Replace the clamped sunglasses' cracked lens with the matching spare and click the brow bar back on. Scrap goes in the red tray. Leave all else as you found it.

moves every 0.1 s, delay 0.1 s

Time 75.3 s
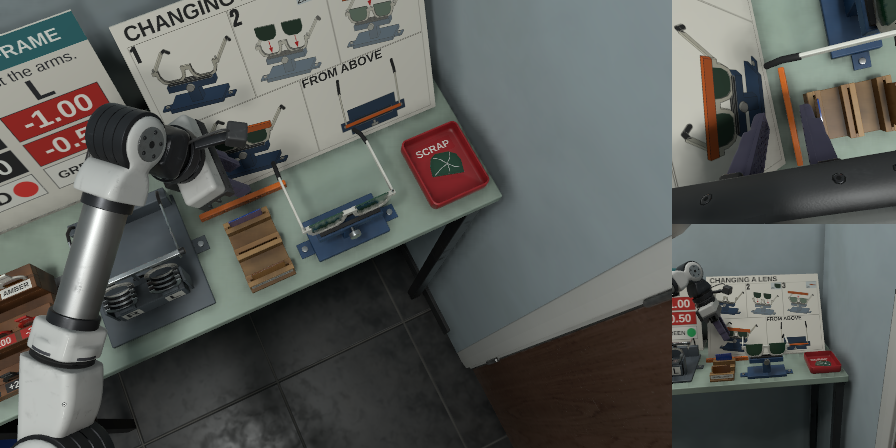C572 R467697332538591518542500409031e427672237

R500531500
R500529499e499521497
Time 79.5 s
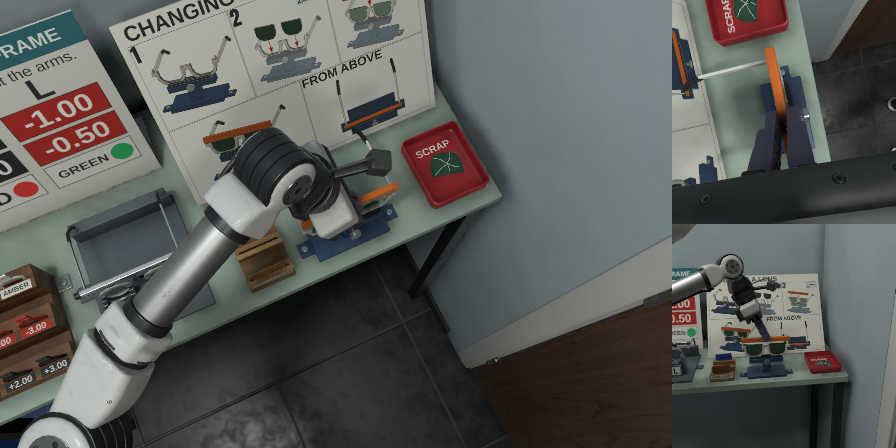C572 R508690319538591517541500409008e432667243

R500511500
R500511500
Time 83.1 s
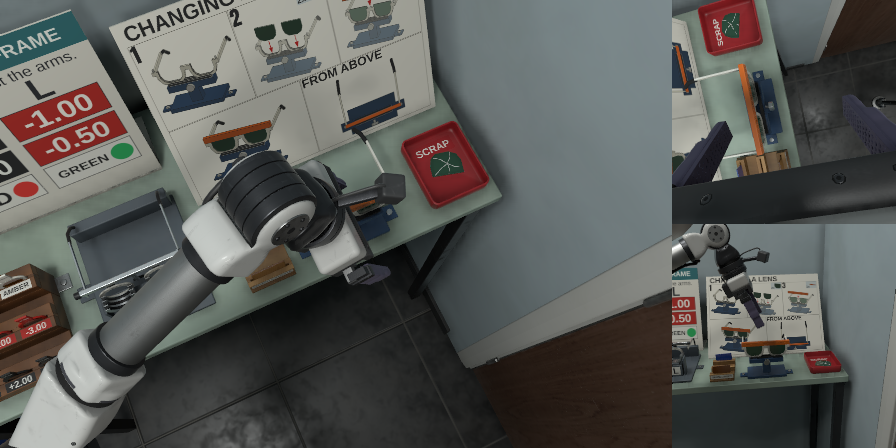C572 R509669304539591518541500409110e428657237

hold
hold
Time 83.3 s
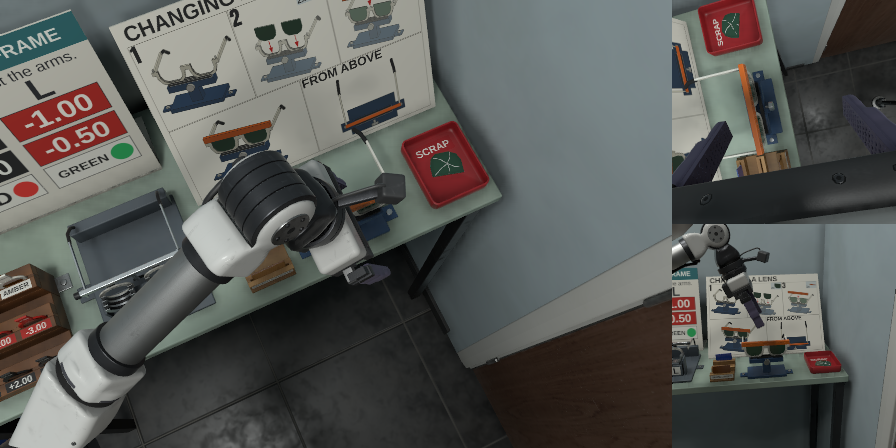C572 R509669304539591518541500409110e428657237

hold
hold
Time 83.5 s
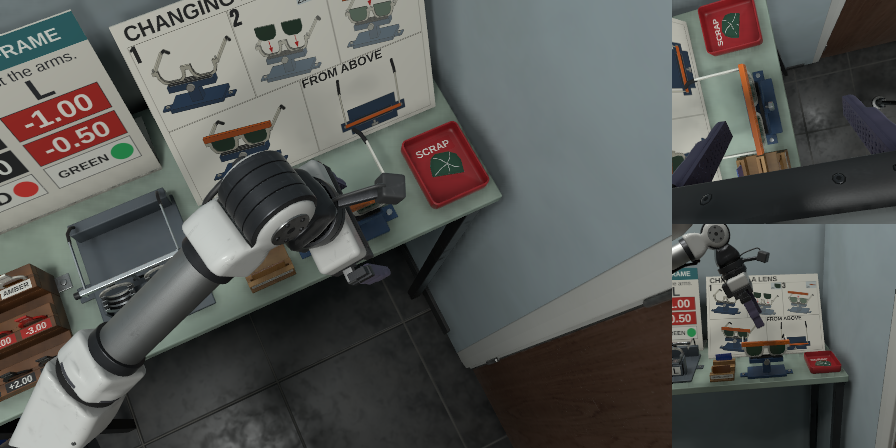C572 R509669304539591518541500409110e428657237

done
